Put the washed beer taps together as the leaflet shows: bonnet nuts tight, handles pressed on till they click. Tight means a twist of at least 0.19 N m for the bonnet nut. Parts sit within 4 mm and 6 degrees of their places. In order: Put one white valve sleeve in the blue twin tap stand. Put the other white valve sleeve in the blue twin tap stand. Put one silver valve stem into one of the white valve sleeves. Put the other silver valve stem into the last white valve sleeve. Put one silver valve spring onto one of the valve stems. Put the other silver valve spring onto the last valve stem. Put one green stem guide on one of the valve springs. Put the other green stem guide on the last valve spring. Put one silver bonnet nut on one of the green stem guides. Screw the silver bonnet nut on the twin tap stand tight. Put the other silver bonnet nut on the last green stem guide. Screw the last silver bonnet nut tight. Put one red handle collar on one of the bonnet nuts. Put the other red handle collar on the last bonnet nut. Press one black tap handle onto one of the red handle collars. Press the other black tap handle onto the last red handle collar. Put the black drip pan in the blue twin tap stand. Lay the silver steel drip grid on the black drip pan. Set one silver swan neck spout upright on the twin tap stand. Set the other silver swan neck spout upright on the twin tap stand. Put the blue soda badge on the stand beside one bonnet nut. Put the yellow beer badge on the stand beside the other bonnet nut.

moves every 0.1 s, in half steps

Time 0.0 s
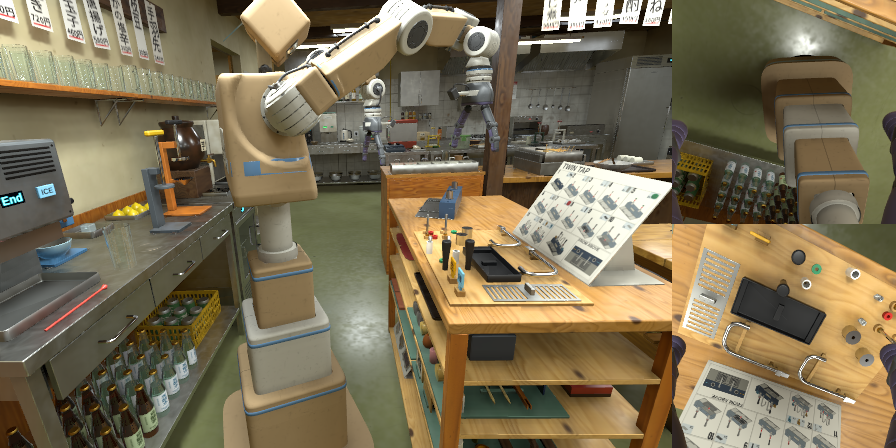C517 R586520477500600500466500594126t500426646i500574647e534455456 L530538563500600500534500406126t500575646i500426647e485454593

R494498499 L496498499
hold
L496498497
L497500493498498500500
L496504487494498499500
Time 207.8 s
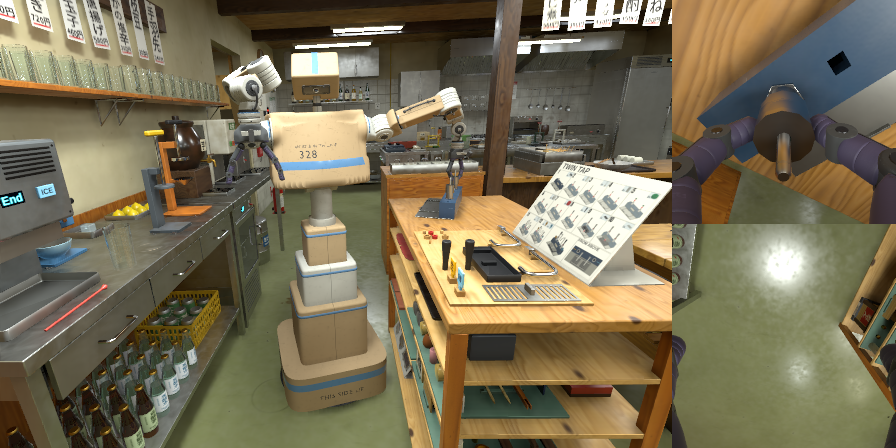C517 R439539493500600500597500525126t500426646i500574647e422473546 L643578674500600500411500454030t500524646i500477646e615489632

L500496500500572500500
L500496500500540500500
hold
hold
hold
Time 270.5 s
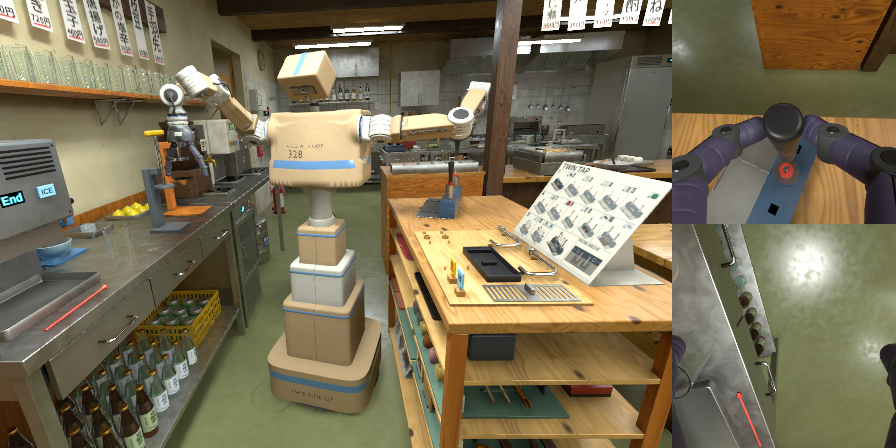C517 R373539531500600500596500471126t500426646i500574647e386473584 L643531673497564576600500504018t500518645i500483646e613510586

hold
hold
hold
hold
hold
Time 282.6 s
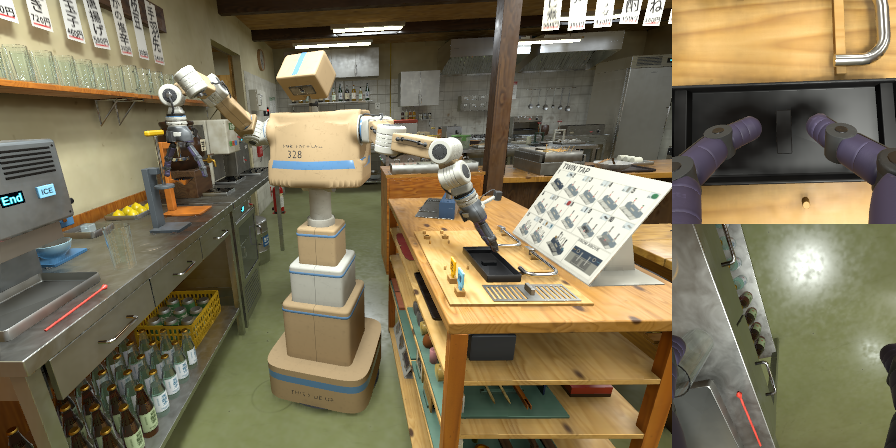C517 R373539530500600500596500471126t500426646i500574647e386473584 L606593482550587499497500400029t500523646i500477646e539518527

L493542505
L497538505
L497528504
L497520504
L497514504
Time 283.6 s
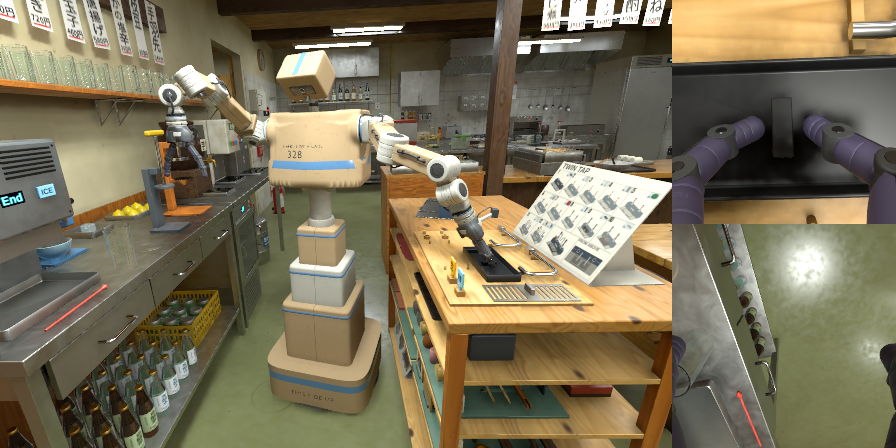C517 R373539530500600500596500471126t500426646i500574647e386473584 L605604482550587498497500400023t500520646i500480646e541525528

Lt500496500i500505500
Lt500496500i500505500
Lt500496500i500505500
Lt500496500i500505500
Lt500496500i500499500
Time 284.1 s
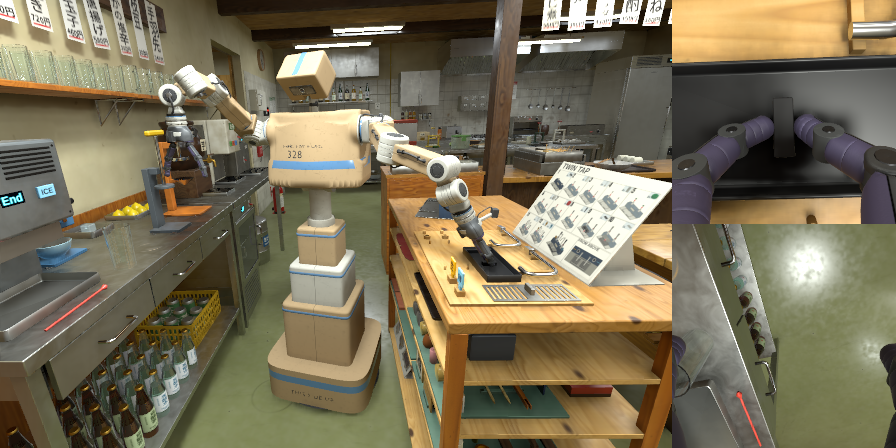C517 R373539530500600500596500471126t500426646i500574647e386473584 L605604482550587498497500400012t500514646i500486647e541525528

Lt500499500i500502499
Lt500493497i500514495
Lt500486493i500525488
Lt500480490i500531483
hold
Lt500480490
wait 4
L499494506
hold
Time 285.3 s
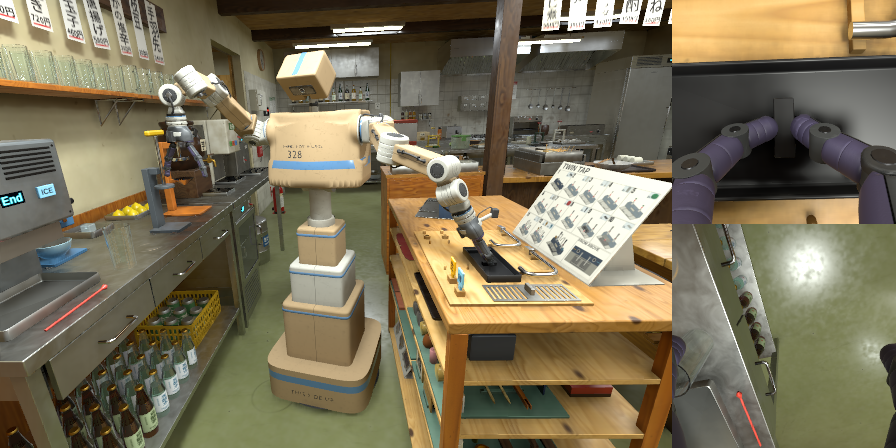C517 R373539530500600500596500471126t500426646i500574647e386473584 L605604482550587498497500400008t500513645i500488646e541525528

hold
hold
L497472505
L498446510
L503430527500504500500
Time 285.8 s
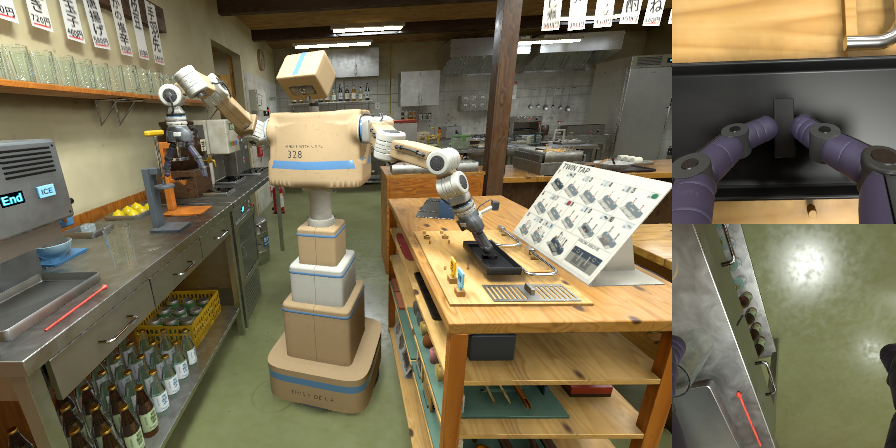C517 R373539530500600500596500471126t500426646i500574647e386473584 L605597483550587498496500400008t500513645i500488646e539522528

L511424547500508500500
L516426562500512500500e452472507
L517434571500518498500
L519442577502522498500
L521446578502524498500
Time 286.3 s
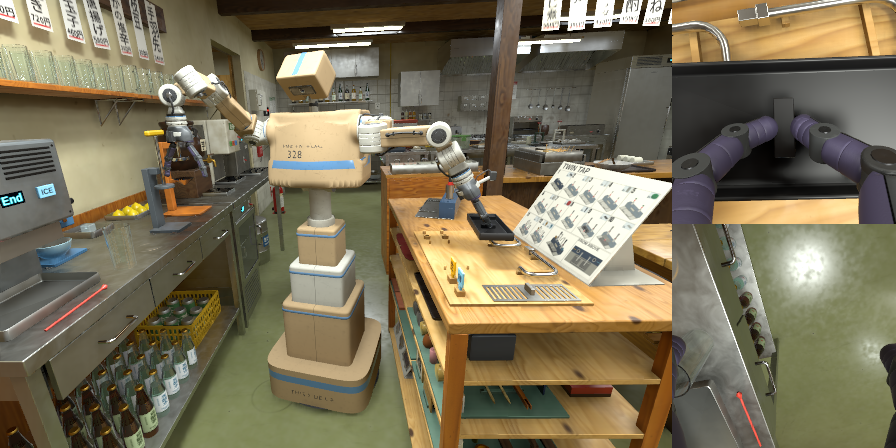C517 R373539530500600500596500471126t500426646i500574647e386473584 L610580501549586489479499402008t500513645i500488646e526516529

L521448578502526500500
L521448580502528500500
L522448582502530498500e527450497
L522446582502532498500e543414500
L522448582502532500500e558396507
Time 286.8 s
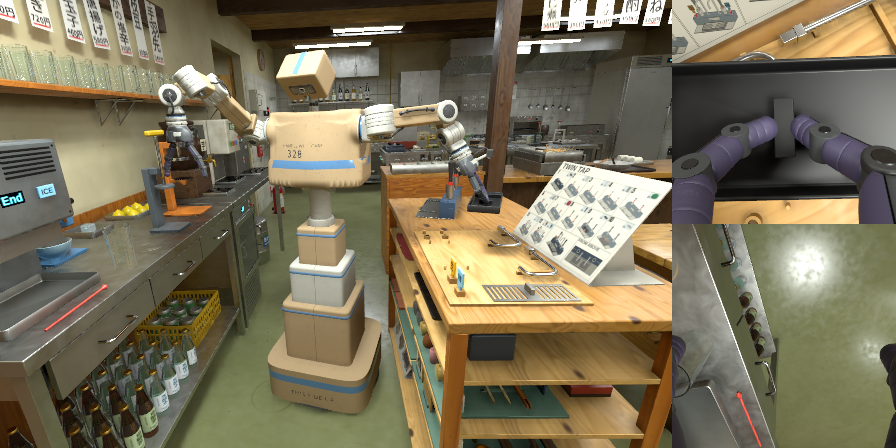C517 R373539530500600500596500471126t500426646i500574647e386472584 L616566521545586476453500412008t500513645i500488646e532504528

L521450580502534500500e571384522
L521448580502534500500e580380538
L521448580502534500500e585386556
L521450580502534500500e583392574
L522448582502534500500e579404585
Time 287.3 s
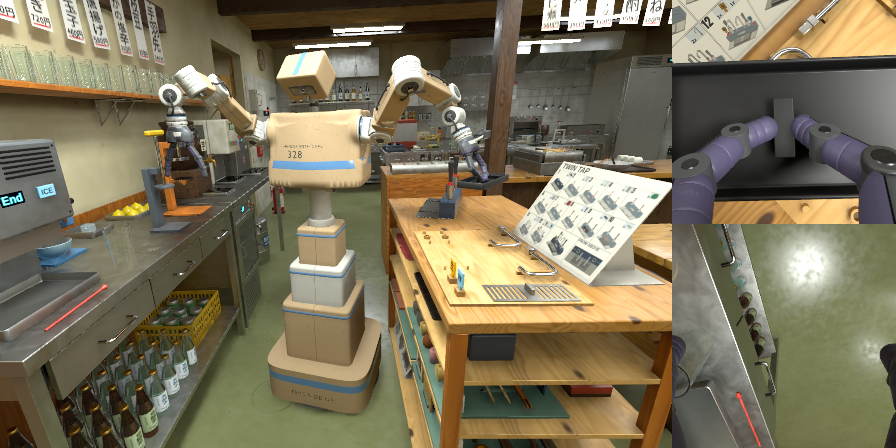C517 R373539530500600500596500471126t500426646i500574647e386473584 L621553542535586463427500432008t500513645i500488646e555471542

L521448580502532498500e565420593
L521448578500530498500e553436590
L521448578500528500500e549456583
L523448580502526500500e542468576
L523448580502524498500e533474572
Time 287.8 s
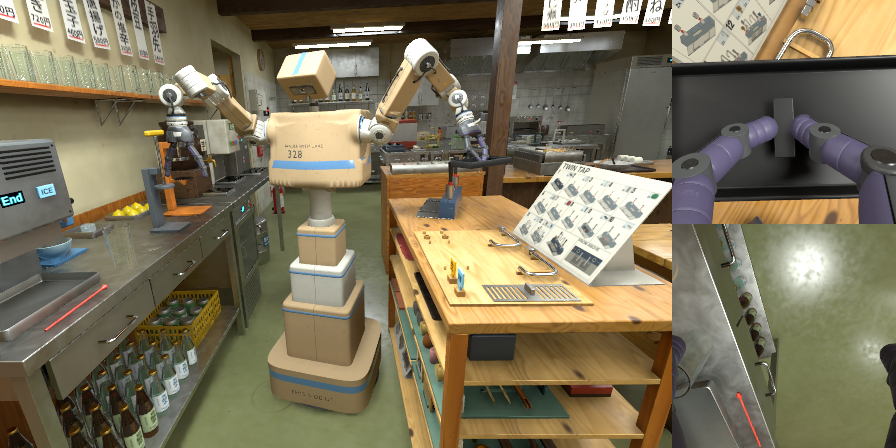C517 R373539530500600500596500471126t500426646i500574647e386473584 L627540563524586455411500454008t500513645i500488646e571455567

L521448578502520498500
L519452569502516500500
L515460558502510500500
L512470543500506498500e513498529
L507480528e513504509
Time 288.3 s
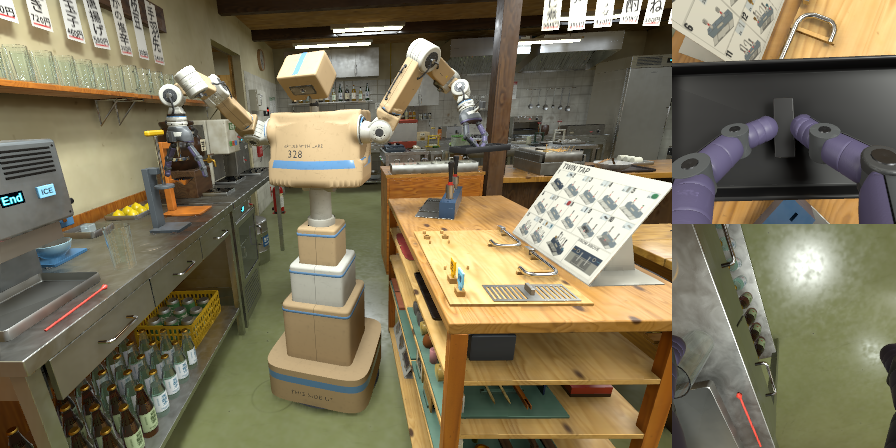C517 R373539530500600500596500471126t500426646i500574647e386473584 L631530578519586453407501464008t500513645i500488646e576451582

L503488515e508504500
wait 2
L497496504500500500500
hold
L499496504
B501500503
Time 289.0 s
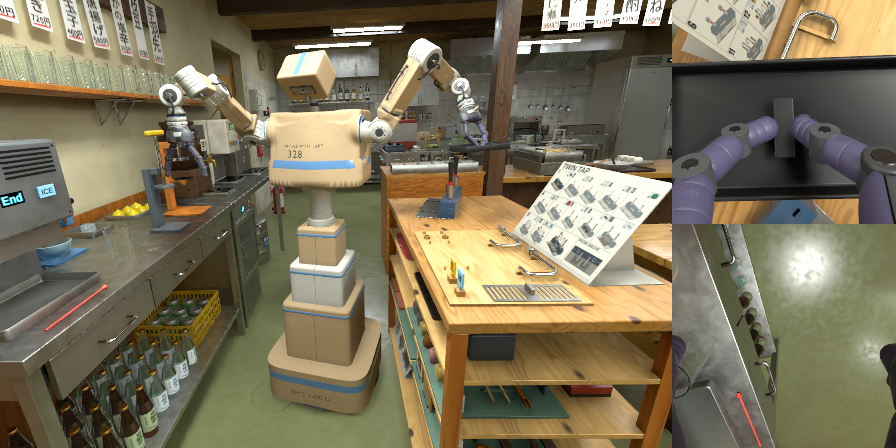C517 R373539530500600500596500471126t500426646i500574647e386473584 L631530579519586453407501464008t500513645i500488646e577452583

B504499510
B508497521
B512496532
B516495542
B519494551
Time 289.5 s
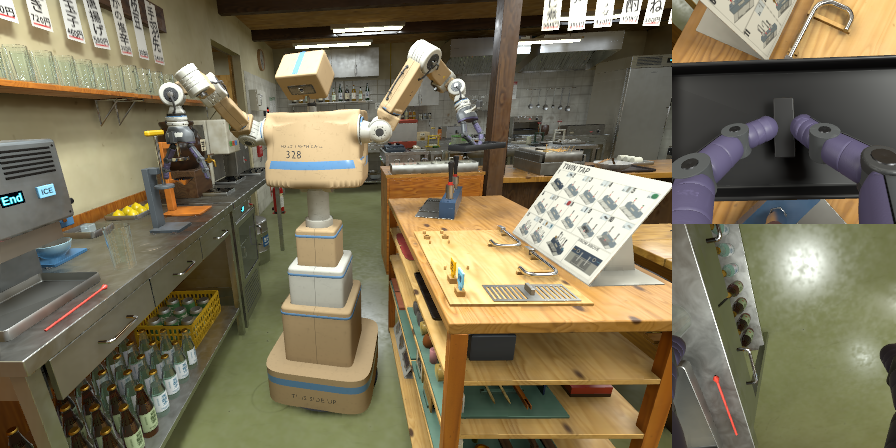C517 R380539516500600500598500480126t500426646i500574647e388473570 L632530590524586455411501455008t500513645i500488646e578452588

B522493559
B526492567
B528492572
B528492575
B530492578
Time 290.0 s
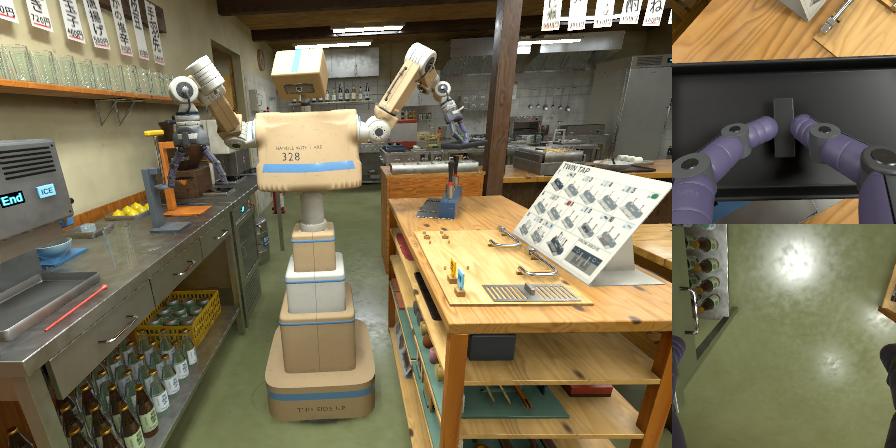C517 R403539483500600500600500506126t500426646i500574647e398473538 L629530617534586462425501434008t500513645i500488646e577452602

B530492579
B528492575
B528492572
B526492568
B523493562
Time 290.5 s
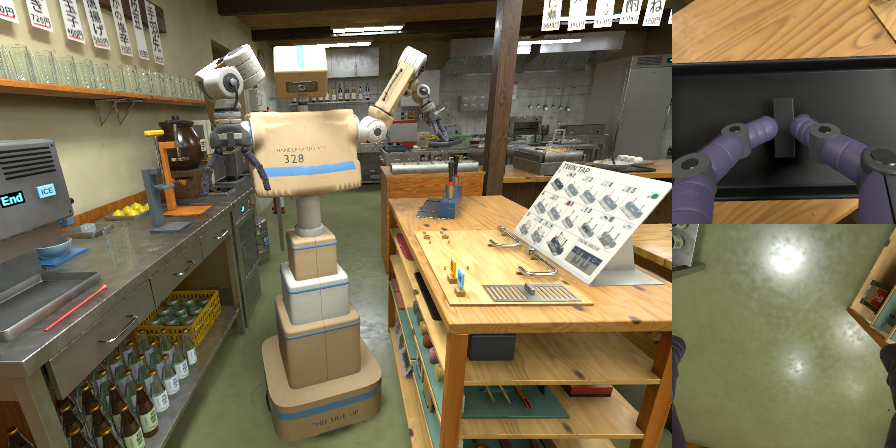C517 R439539454500600500594500533126t500426646i500574647e418473505 L618530646543586473446501416008t500513645i500488646e572452618

B521494555
B517495544
B513496535
B509497524
B505498513
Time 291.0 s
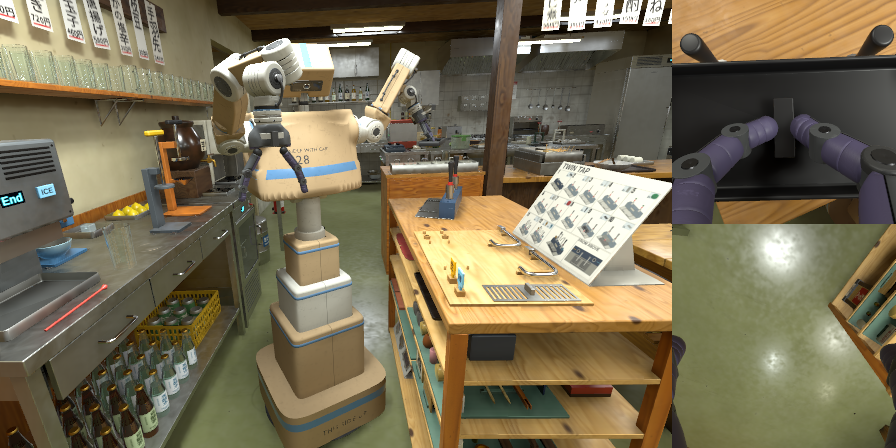C517 R462539443500600500588500548126t500426646i500574647e433473490 L608530661547586481460501408008t500513645i500488646e567452626

hold
hold
hold
hold
hold
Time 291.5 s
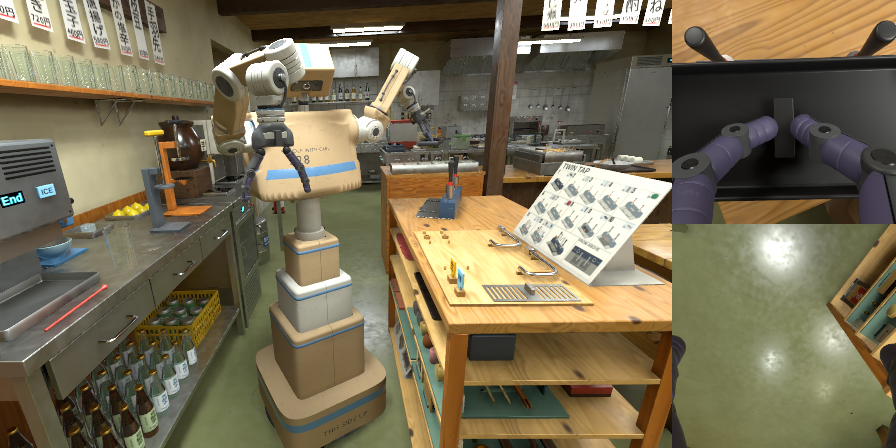C517 R463539442500600500587500549126t500426646i500574647e433473489 L607530661547586481461501408008t500513645i500488646e567452625

hold
hold
hold
L498514500
L499536496e512508502
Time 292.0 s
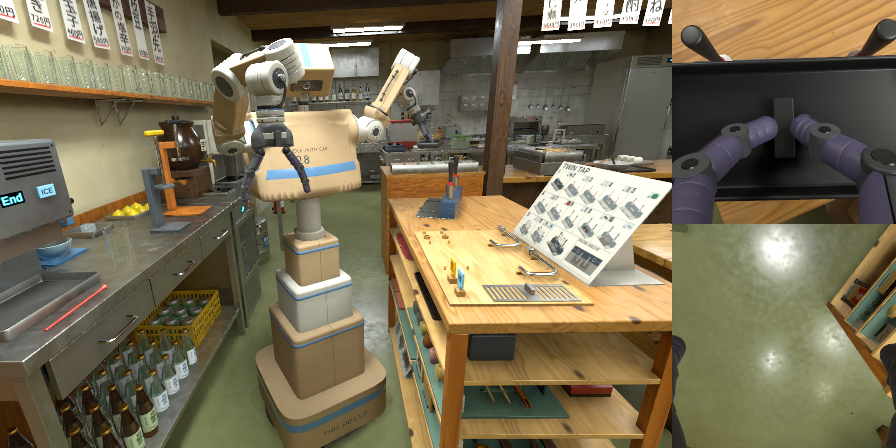C517 R463539442500600500587500548126t500426646i500574647e433473489 L608533661547586481461501408008t500513645i500488646e568452626

L499556494500502500500e521516506
L500566492e531524510
L499558494
L499546496
L498530498
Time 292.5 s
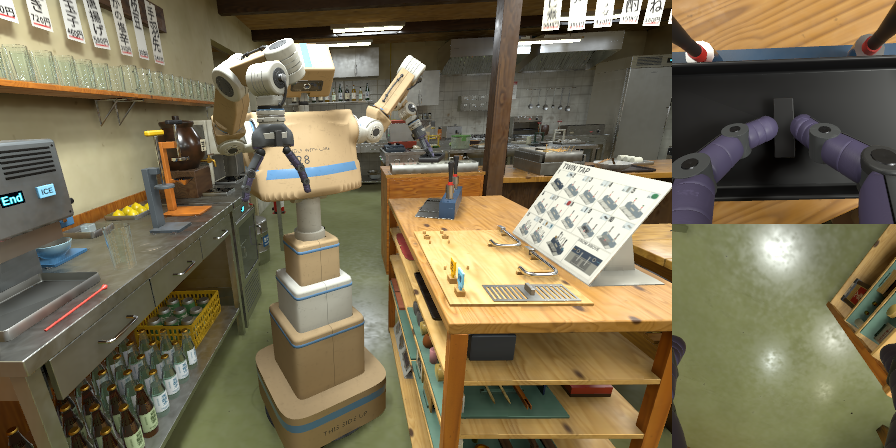C517 R463539442500600500587500548126t500426646i500574647e433473489 L609549659547586480460501408008t500513645i500488646e575458629

L496520499
L496508499
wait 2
L496496501
hold
L498508502
